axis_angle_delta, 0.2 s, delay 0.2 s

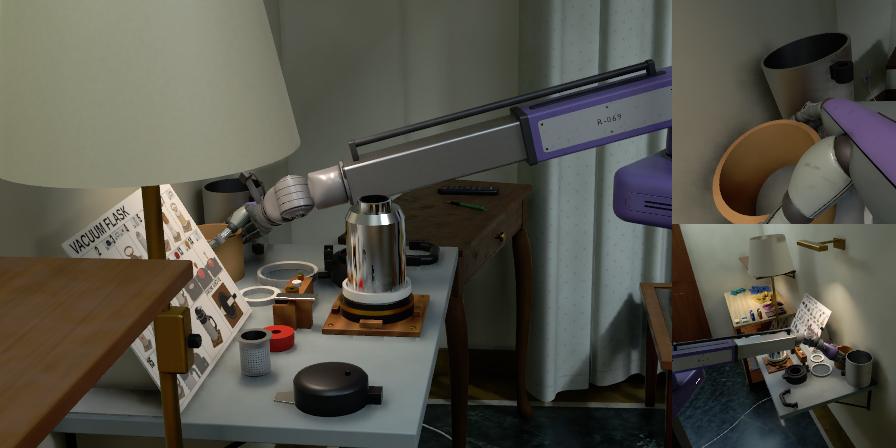R 814 551 85, 64 50 -58, 59 -81 -5, 93, tips 16 -17 118, 21 113 114, 4 111 120, -13 108 117, -28 103 98. Base. Camera -707 1891 694, 64 -71 -28, -75 -66 -4

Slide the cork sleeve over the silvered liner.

position: -4.6 1.2 5.0; rotation: 0.02 0.00 1.00 12.1; gripper: 9.3; thumb: 0.0 0.9 0.2; index: 0.0 -0.6 0.3; middle: 0.0 -0.5 0.1; ring: 0.0 0.1 0.0; little: 0.0 0.1 0.0
base: 0.0 0.0 0.0
